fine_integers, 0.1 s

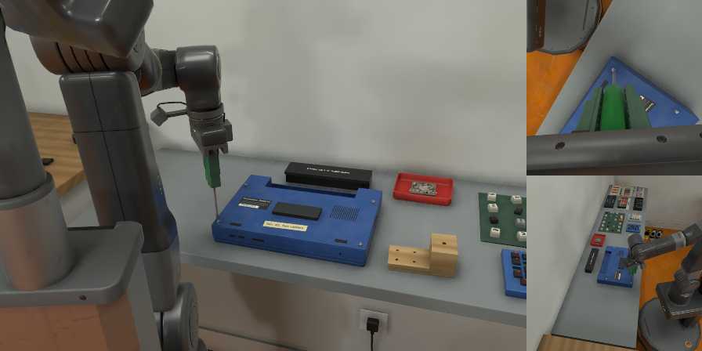R 388 -63 970, -1 0 -100, 94 34 -1, 24. Base. Camera -486 -192 1438, 88 3 -47, 0 -100 -5
38801,-6279,96982,-17955,-25716,42,2389,0,0,0

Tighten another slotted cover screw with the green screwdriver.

38690,-6266,96764,-12787,-28676,-12,0,0,-6,-3
